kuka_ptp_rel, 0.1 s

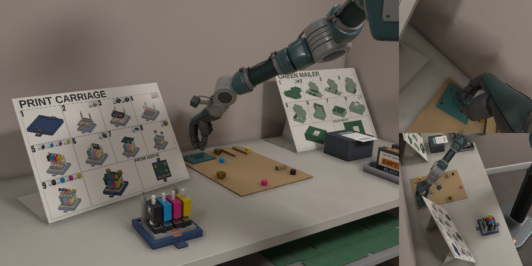R joints 43 49 -66 52 43 -32 49, 611 -467 52, 0 0 -100, 89 -45 0, 10, tips 15 37 124, 21 62 125, 4 62 125, -10 38 59, -21 40 53. Torso joints 911. Base. Camera 53 692 445, 42 -87 -26, -90 -44 1

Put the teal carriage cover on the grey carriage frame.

PTP_REL {A1 -0.01, A2 -0.57, A3 -0.02, A4 -1.28, A5 0.57, A6 0.68, A7 -0.83}
GRIP(9.7)
